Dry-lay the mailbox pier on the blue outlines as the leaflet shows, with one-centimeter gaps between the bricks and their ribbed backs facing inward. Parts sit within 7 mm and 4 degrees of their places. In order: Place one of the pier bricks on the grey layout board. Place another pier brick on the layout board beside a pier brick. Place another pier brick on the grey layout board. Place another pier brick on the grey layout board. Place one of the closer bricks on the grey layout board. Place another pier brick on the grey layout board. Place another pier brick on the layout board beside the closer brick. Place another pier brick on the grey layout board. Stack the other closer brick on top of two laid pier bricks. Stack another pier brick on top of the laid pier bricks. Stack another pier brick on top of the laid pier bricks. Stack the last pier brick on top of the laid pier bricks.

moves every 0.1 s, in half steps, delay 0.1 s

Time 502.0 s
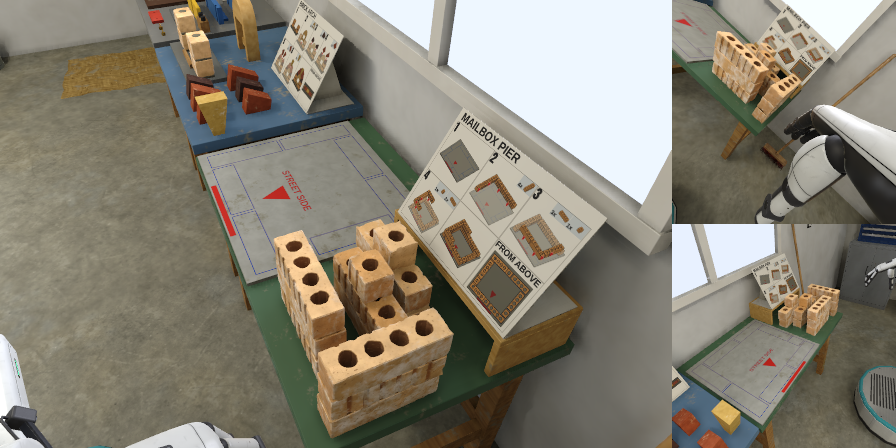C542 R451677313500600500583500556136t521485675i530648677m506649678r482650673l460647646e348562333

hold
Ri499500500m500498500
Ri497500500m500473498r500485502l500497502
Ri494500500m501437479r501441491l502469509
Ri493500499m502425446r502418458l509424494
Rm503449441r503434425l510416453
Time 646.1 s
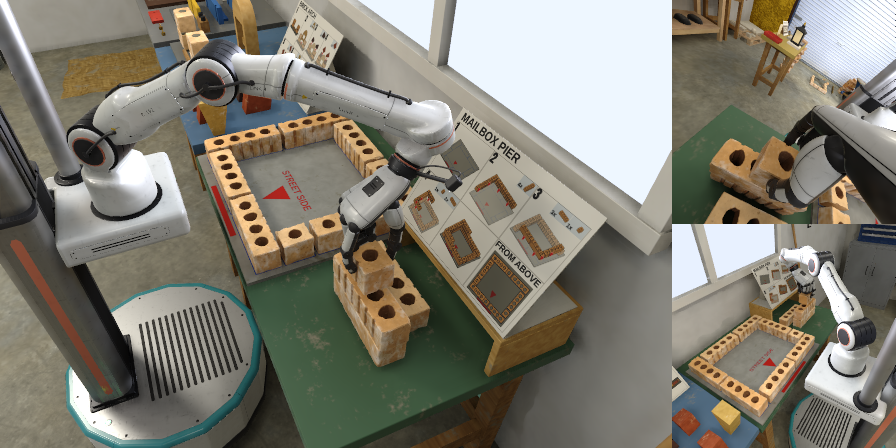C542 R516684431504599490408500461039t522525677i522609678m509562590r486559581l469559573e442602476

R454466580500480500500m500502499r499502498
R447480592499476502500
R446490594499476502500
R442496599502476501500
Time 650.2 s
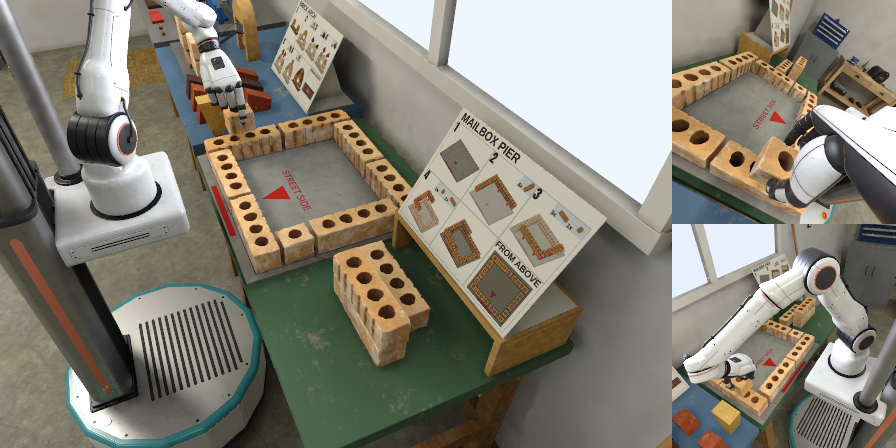C542 R423698603509599504539500408040t522525677i522609678m509564589r485561579l469559572e380579544

hold
R504494495t503528494i502473494
hold
hold
hold
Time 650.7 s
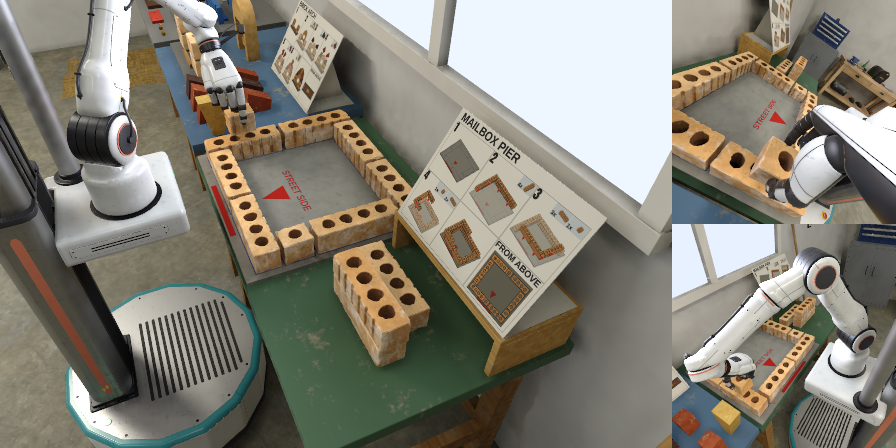C542 R423698603509599504539500408040t522525677i521609678m509564589r485561579l469559572e381579544

R498506496
R500520497501502498500
R500530497
R500532497500500500500
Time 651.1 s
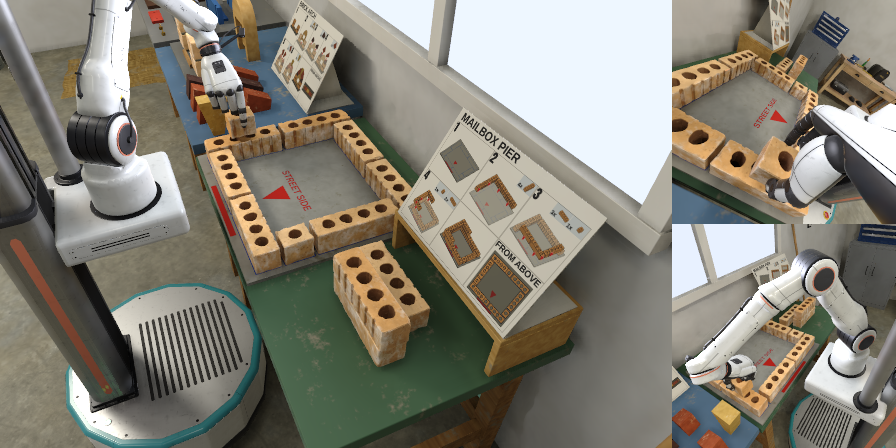C542 R423703603510599504538500407040t523525677i521609678m509564589r485561579l469559572e381581546

R498524496
R500512497
R500502497
R500504497t501527495
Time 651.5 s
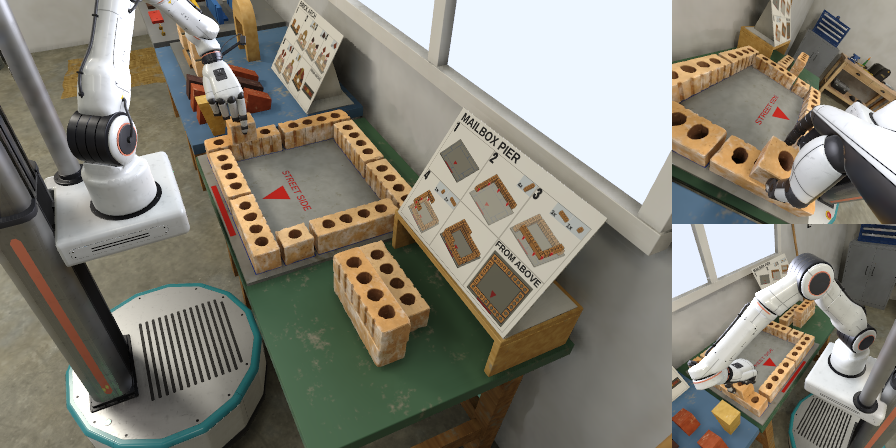C542 R423706603510599504538500407040t523525677i521609678m509564589r485561579l469559572e381582548

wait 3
R500504497t500514498i502486498
R500502497t501500500i500499500
Rt500499500i500501500
Rt500499500i500501500
Rt500499500i500501500
Rt500498500i500502500
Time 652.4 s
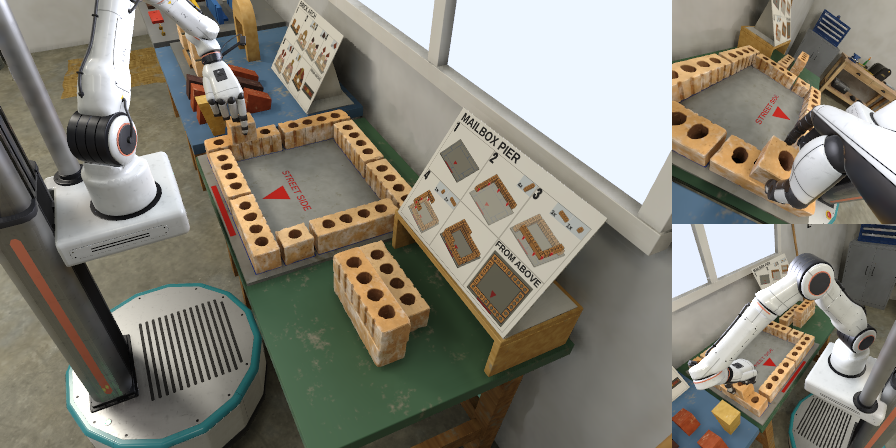C542 R423707603510599504538500407044t523523677i521612678m509564589r485561579l469559572e381582548

Rt499491500i500508500m500499506r500500504l501498504
Rt499486500i501513500m500499508r500498505l500498504
Rt499488500m500500508r500497509l501497508
Ri500505500m500500508r500498507l500499505
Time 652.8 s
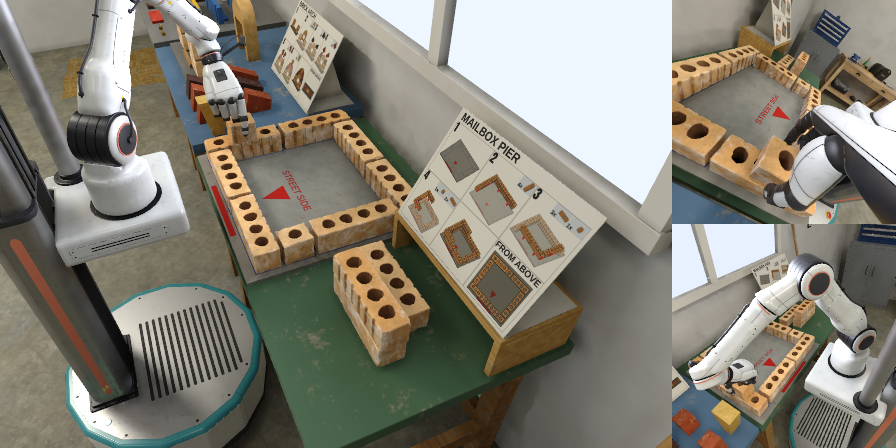C542 R423707603510599504538500407060t522511677i521623678m509563596r485559584l469557576e381582548

Rm500499507r500500505l501500504
R501494498t500498500i500502500m500499505r500500503l501500502
R501478498t500493500i500507500r500500503l501500502
R500460497t500488500i500512500m500500501l500500502
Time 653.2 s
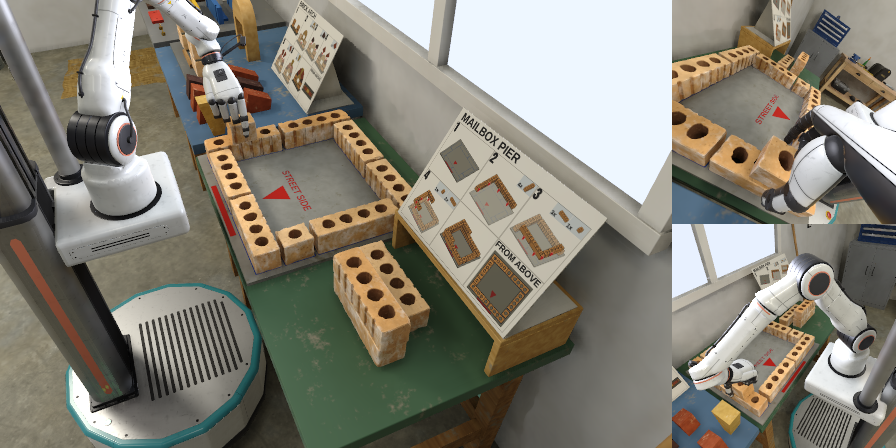C542 R424706603510599504538500407067t522506677i521626678m509562604r486558591l469556582e381582547

R504442488t500488500i500512500r500499502l500500502
R512432474
R526442447l501499501
R543460422499500502500
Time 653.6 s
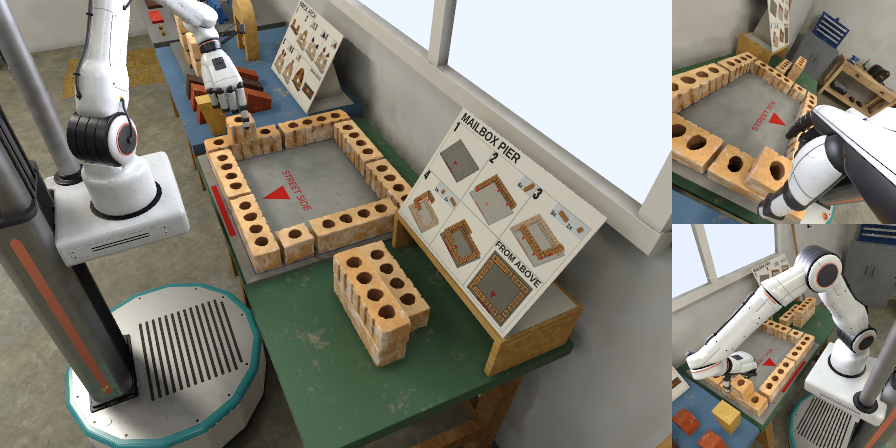C542 R425693599510599505538500408087t522493677i521640678m509562605r486557594l469556584e381575537

R552478406
R552486402
R548494404497500500500
R550498405
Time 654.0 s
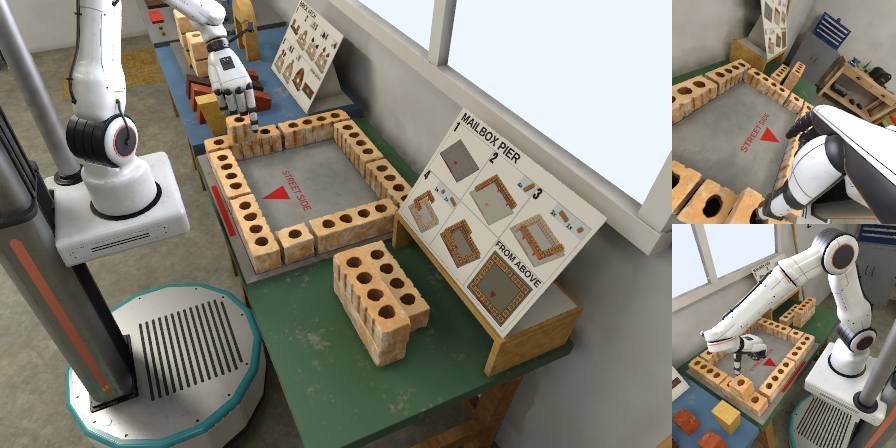C542 R436689579508600505538501408087t522493677i521640678m509562605r486557594l470555585e382568523

R551502404497500500500
R552502402497500500500
R550502402
R550502402496500499500
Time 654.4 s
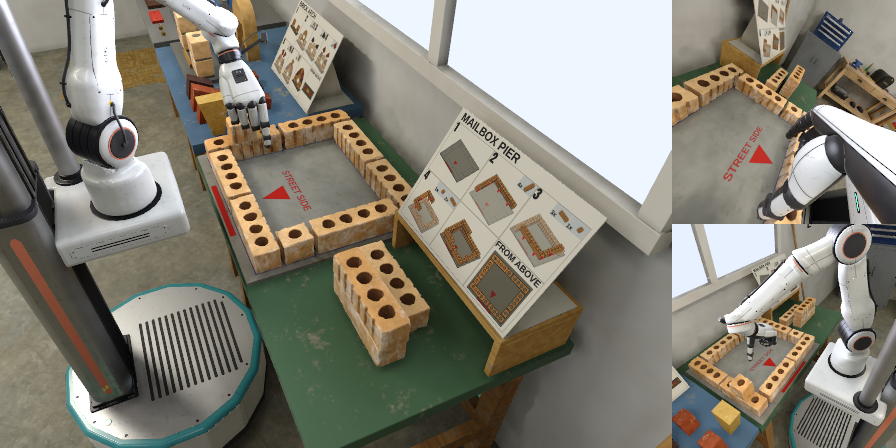C542 R447689559507600505539502408087t522493677i521640678m509562605r486557594l470555585e382564512

R552504402
R552504402497500500500
R551502404
R551502404
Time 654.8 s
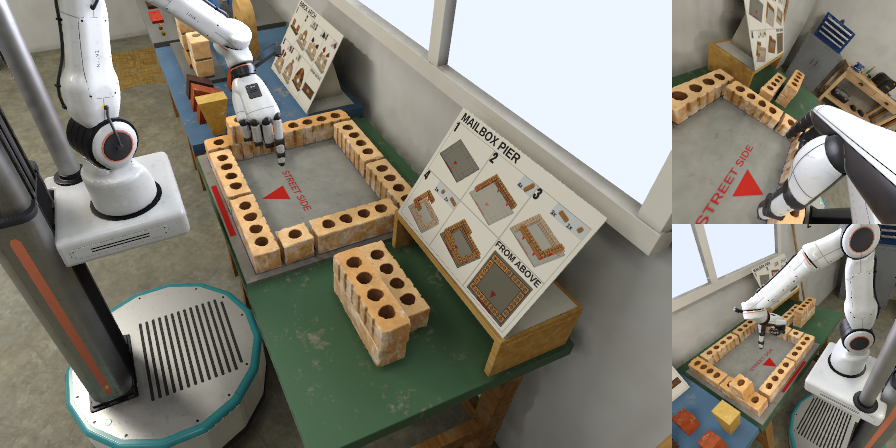C542 R459690537505600504540502408087t522493677i521640678m509562605r486557594l470555585e381563503

R550502405496502499500
R551504404
R552504402496500499500
R550502405
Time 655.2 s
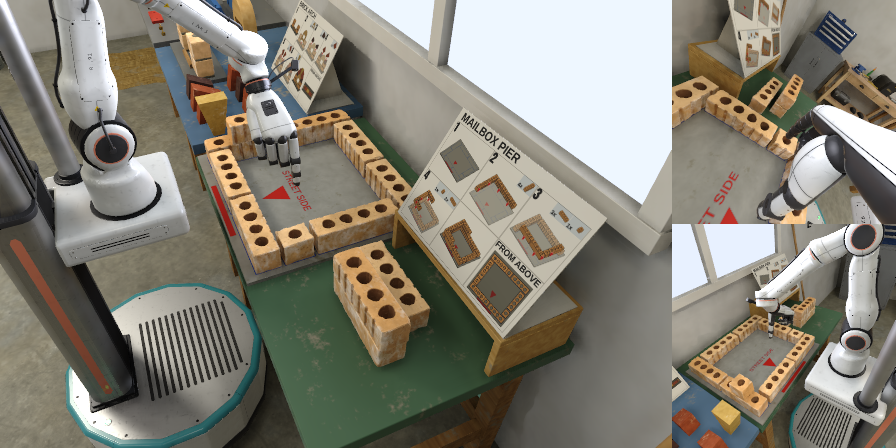C542 R470691516504600503539501408087t522493677i521640678m509562605r486557594l470555585e382562499

R549502407
R550504405498500499500
R554504403497500500500
R552502406
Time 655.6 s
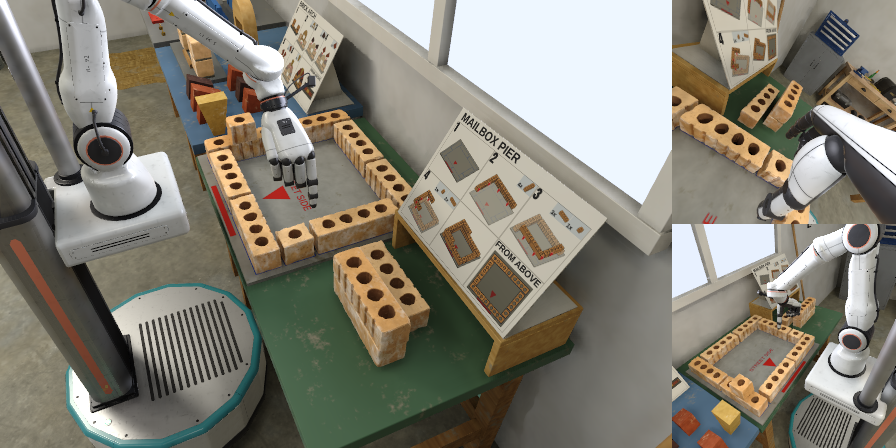C542 R481692496503600504540502408087t522493677i521640678m509562605r486557594l470555585e386563496

R551502404
R551502404
R552504406496500499500
R552504406
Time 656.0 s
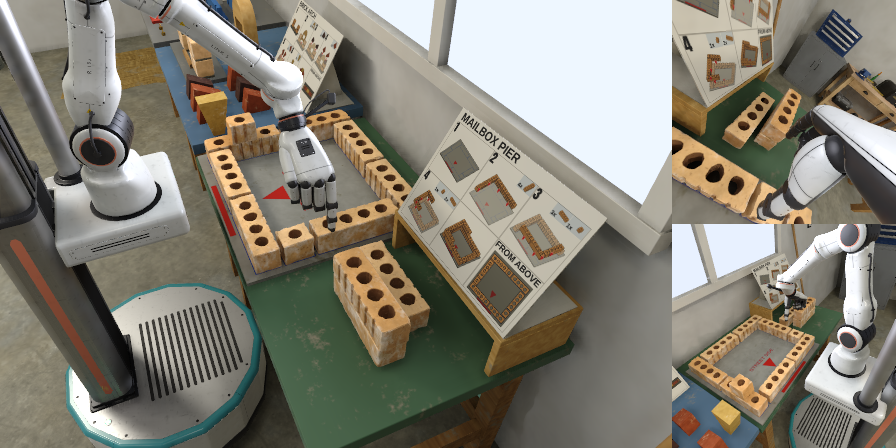C542 R492692475502600503540502408087t522493677i521640678m509562605r486557594l470555585e393565493

R552504406
R550504405
R550504405496500499500
R549504410
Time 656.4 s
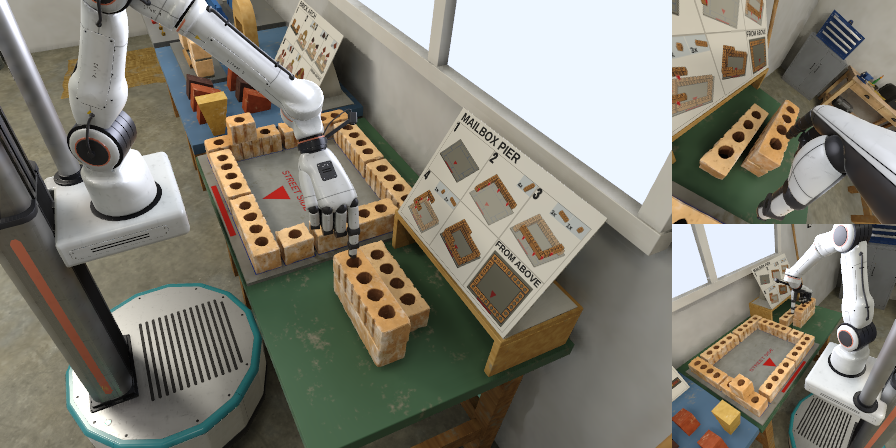C542 R503693454501600502540502409087t522493677i521640678m509562605r486557594l470555585e403568488

R547506413
R540506425
R535506436
R528508449497500500500
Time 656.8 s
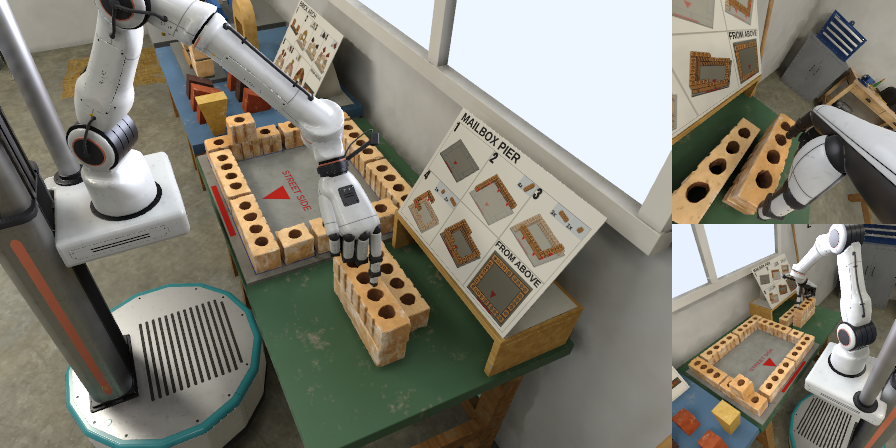C542 R513695436500600501541501409087t522493677i521640678m509562605r486557594l470555585e412573481

R520510463
R511510478
R505506486
R502502494
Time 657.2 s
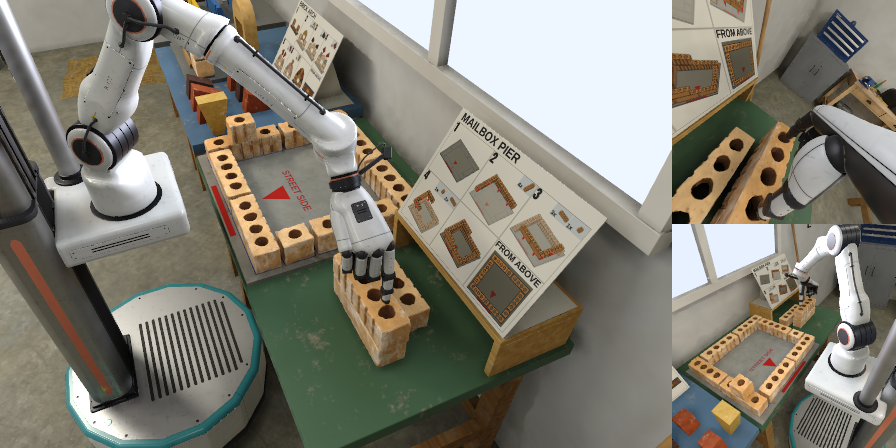C542 R517697429499600501541501409087t522493677i521640678m509562605r486557594l470555585e416576479

R501500498
hold
R499498502
hold
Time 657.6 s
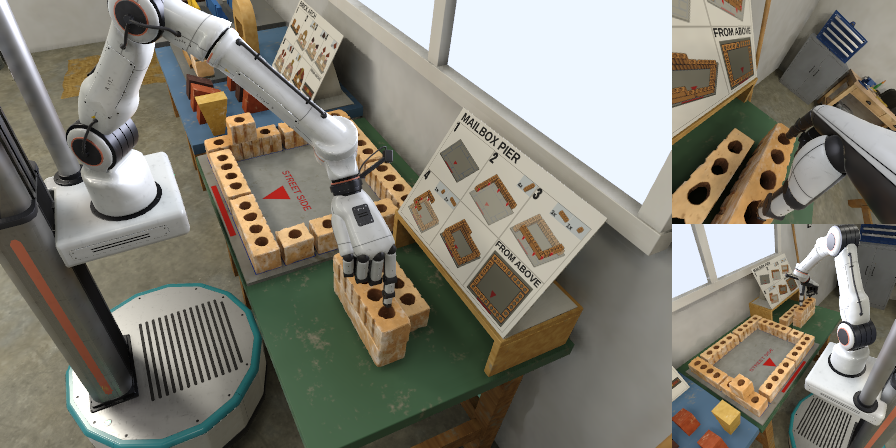C542 R518697428500600500541500409087t522493677i521640678m509562605r486557594l470555585e416576479

hold
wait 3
R496498502
hold
R498498503
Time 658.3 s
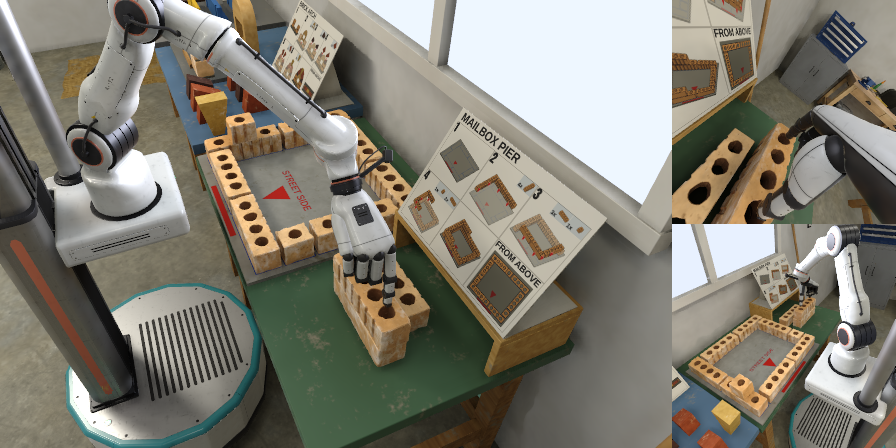C542 R517697429500600500541500409087t522493677i521640678m509562605r486557594l470555585e416576479

hold
hold
R497514500t500502500i500498500
R499528502500500497500t500504500i500495500
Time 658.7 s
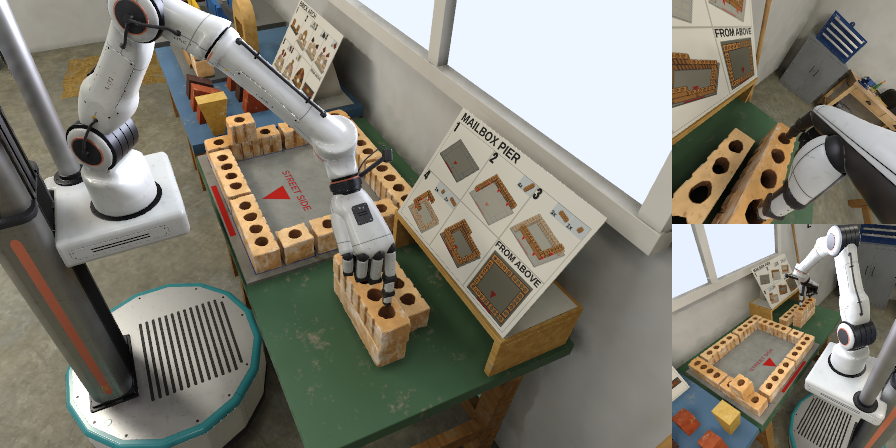C542 R517697429500600500541500409087t522493677i521640678m509562605r486557594l470555585e417576479

R499530502t500504500
R499522502t499500500i501500500
R497518500t499505501i500495501m500500499r500501499l500501499
R497516500t500506501i500493501m500500496r500501496l501501497
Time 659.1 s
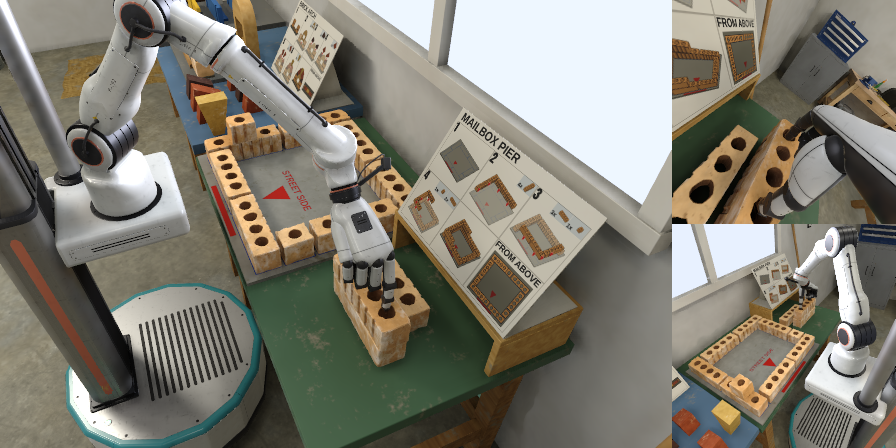C542 R518704429501600500541499409082t521496677i522638678m509562605r486557594l470555585e419578478

R497516500m500500495r500500496l501500496
R497514500t500507501i500491502m500500495r500500496l501500496
R496510502t500509501i500490502m500500496r500501496l500501497
Rt500510501i500489502m500500496l500501497
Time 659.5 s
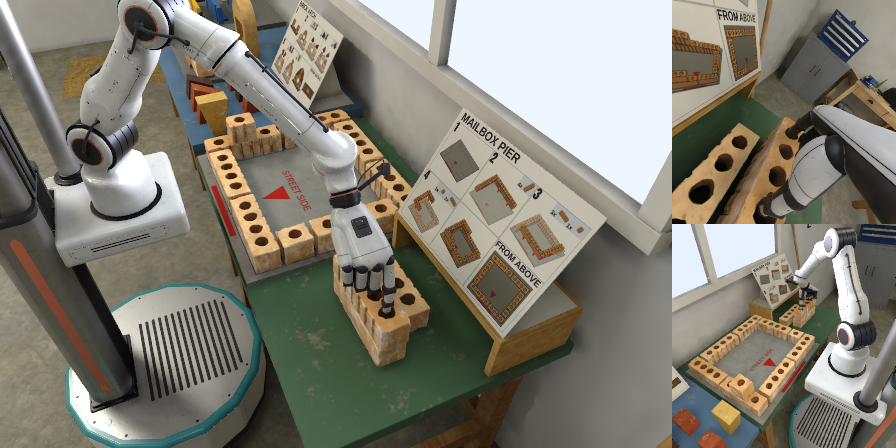C542 R518706429501600500541499409081t521497677i521637678m509562599r486557589l470556580e420579478

Rt500511501i500488502r500501497
Rt500511501i501486502m500500498r500501497l500501498
Rt500512501i501485502m500501498
Rt500513501i501484502
